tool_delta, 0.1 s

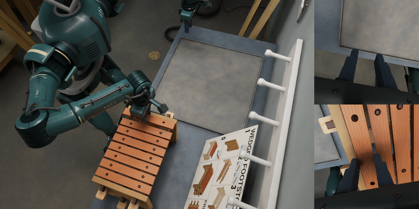R -97 816 441, 0 100 0, -36 0 -93, 27. L 93 866 948, 0 100 1, -39 1 -92, 30. Base. Camera 1863, -6 86 51, 100 7 0

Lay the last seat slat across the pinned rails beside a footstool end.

R500500505500500499473 L500500500 B500500500
